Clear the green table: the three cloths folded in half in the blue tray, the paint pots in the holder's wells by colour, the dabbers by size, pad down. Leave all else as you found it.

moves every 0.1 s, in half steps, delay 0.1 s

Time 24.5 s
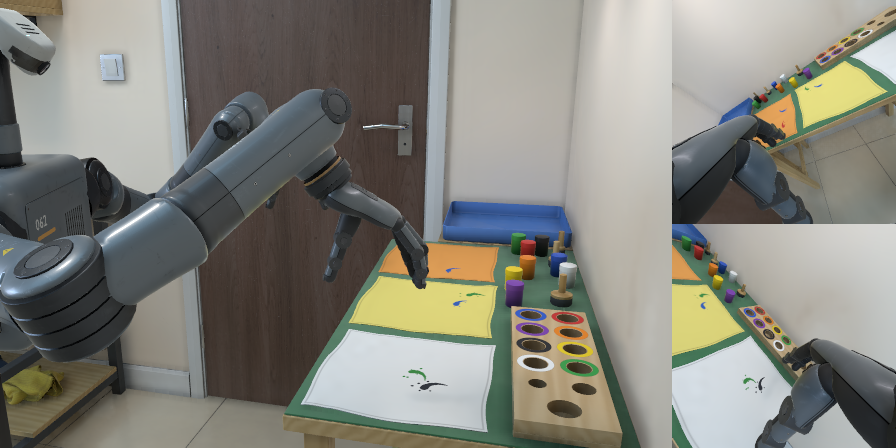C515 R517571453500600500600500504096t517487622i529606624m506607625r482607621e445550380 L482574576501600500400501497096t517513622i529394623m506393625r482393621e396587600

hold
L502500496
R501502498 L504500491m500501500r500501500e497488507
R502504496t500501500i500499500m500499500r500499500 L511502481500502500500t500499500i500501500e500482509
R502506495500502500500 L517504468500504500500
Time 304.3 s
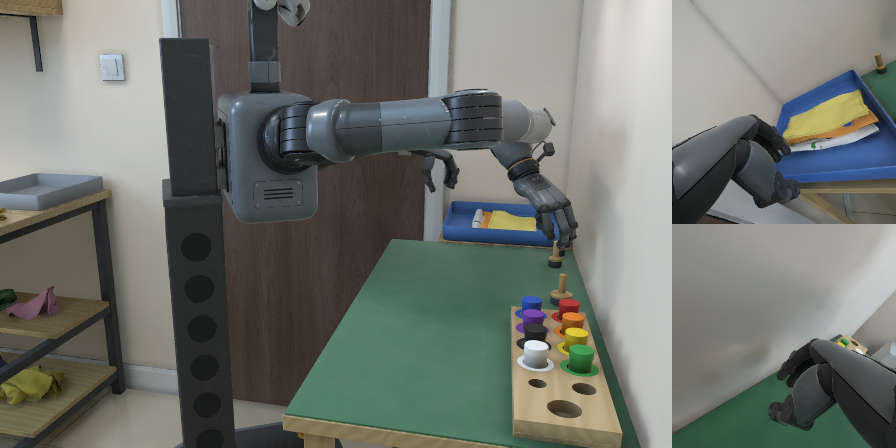C515 R617588558524597505526499404032t517523624i526571625m506571625r487540566e559524503 L575584671517598504404517477037t517480624i526427625m506427625r485427621e463571695

R536500591503500497500m500499500
R535502588503500497500m500499500
R533502583502502496500t500504500i500498500m500498500
R529500577t499500500i500499500m500499500
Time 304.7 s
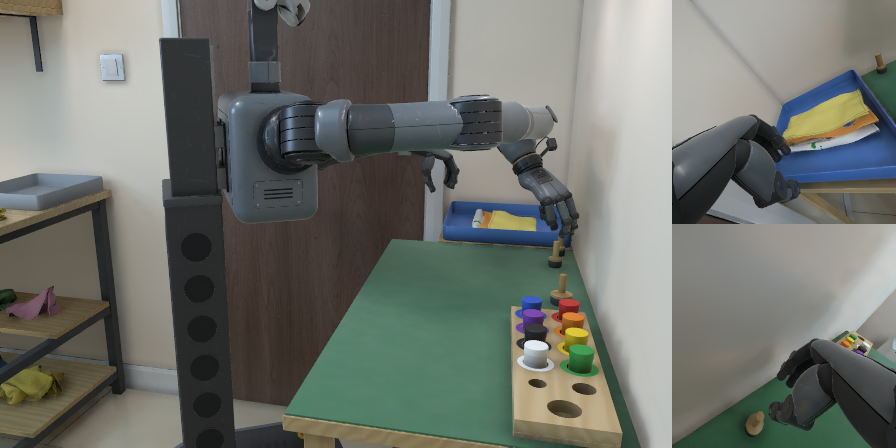C515 R625589578525597506525500403031t517523624i526571625m506571625r487540566e564527524 L575584671517598504404517477037t517480624i526427625m506427625r485427621e463571695

R527502567502500496500t500504500i500498500m500498500
R524500559502500496500t500499500i500499500m500499500
R519500550m500501500
R518500543502500496500m500501500
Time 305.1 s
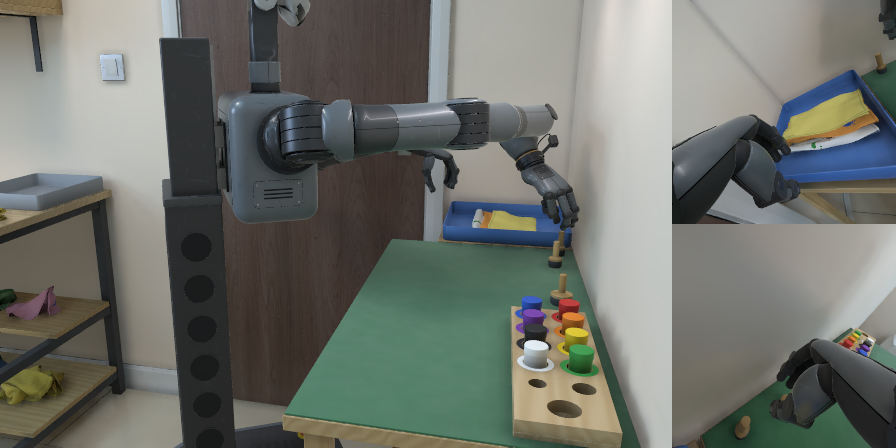C515 R631589593527596506524499403027t517526624i526569625m506569624r487540566e562529543 L575584672517598504404517477037t517480624i526427625m506427625r485427621e463571695

R515500535i500501500
R510500526
R508500517
R504500511
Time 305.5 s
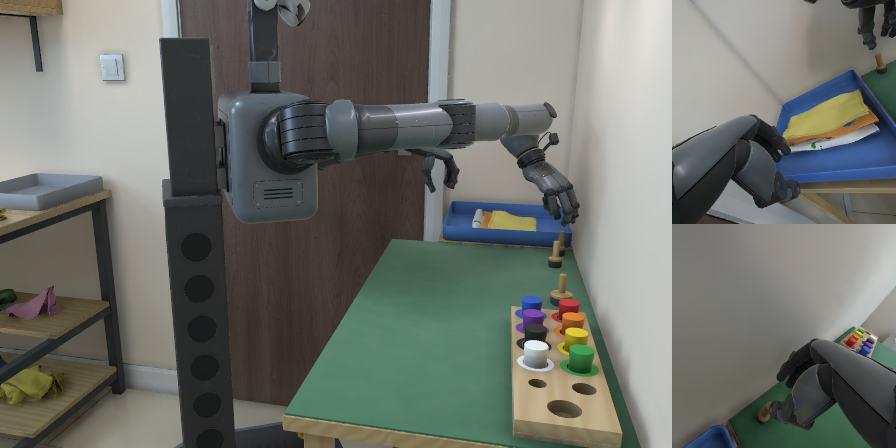C515 R634589601528596507524500403029t517524624i526569625m506570625r487540566e559530554 L575584672517598504404517477037t517480624i526427625m506427625r485427621e463571695

hold
hold
R500500500500502500500
hold
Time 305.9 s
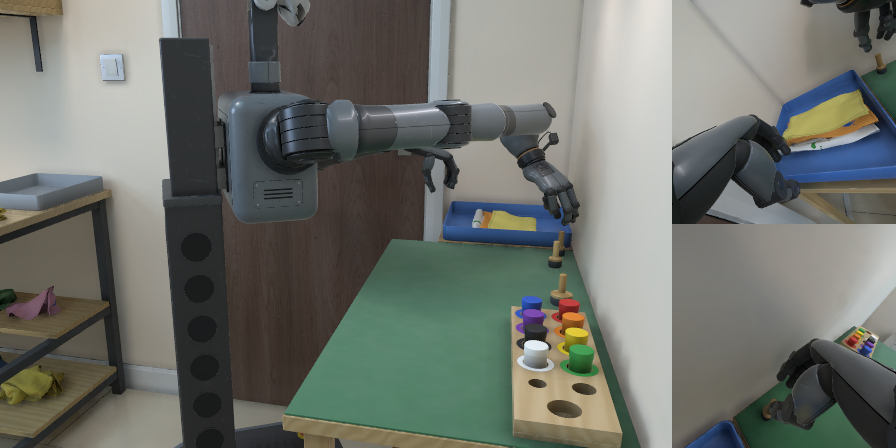C515 R634589603529596507524500403029t517524624i526570625m506570625r487540566e558531557 L575584672517598504404517477037t517480624i526427625m506427625r485427621e463571695

R500500500
hold
R501504498
R500508500
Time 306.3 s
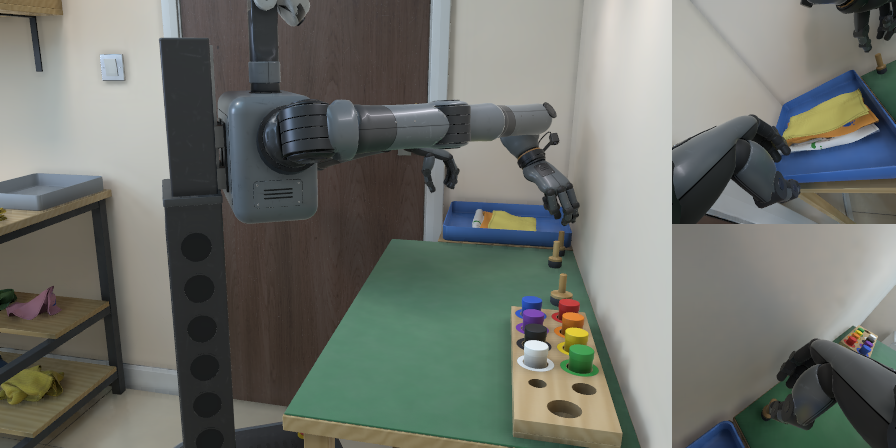C515 R635589603529596507523500403029t517524624i526570625m506570625r487540566e558531558 L575584672517598504404517477037t517480624i526427625m506427625r485427621e463571695

R500516500
R500524500
R500528500
R498528499
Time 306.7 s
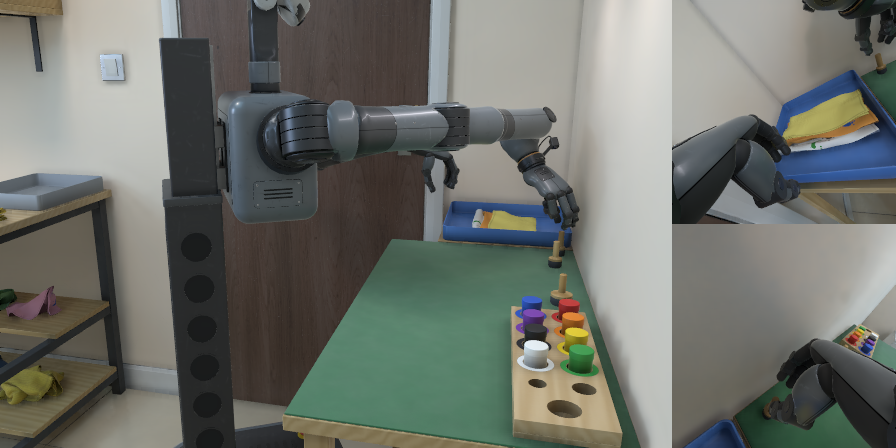C515 R635592603529596507523500403029t517524624i526570625m506570625r487540566e557532558 L575584672517598504404517477037t517480624i526427625m506427625r485427621e463571695

R498524499
R500520500
R500516500
R500514500
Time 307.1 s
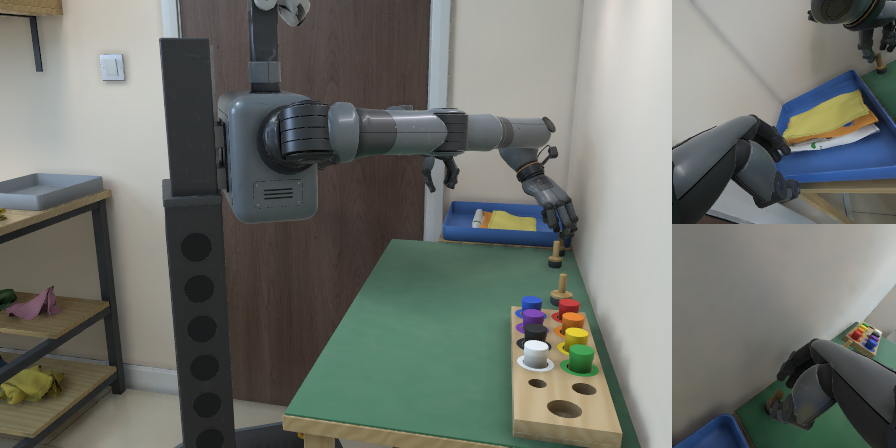C515 R634597603529596507523500403029t517524624i526570625m506570625r487540566e557535559 L575584671517598504404517477037t517480624i526427625m506427625r485427621e463571695

R500510500
hold
hold
hold
